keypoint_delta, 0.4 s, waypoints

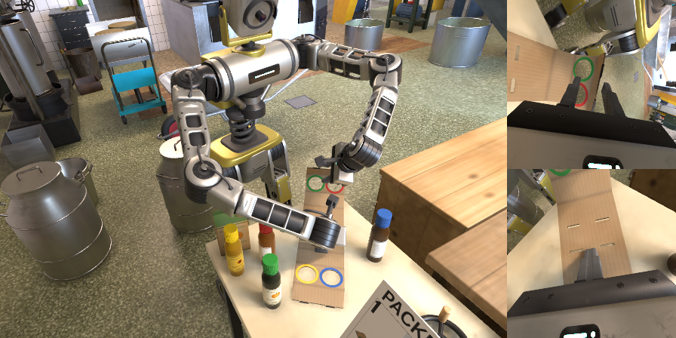R 145 678 595, 13 76 64, 98 -1 -20, 0. L 185 585 760, -28 74 61, 17 -59 79, 40. Base. Camera 696, -4 59 81, 100 7 0

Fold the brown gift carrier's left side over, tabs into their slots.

R499506501495500499504500497 L499474496505498518489527447
